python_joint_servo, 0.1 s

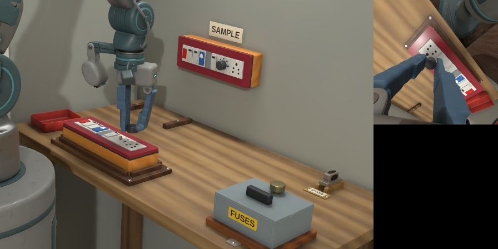R joints -28 15 132 -2 33 -24, 367 174 101, 0 -2 -100, -80 60 -1, 22. Torso joints 139. Camera -10 -1122 581, 35 88 -33, 93 -35 7
arm.servo_j([-0.485, 0.269, 2.310, -0.027, 0.567, -0.420])
arm.gripper.move(0.022)
torso.move(0.139)

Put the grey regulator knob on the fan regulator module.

arm.servo_j([-0.549, 0.269, 2.324, 0.002, 0.558, -0.380])
arm.gripper.move(0.000)
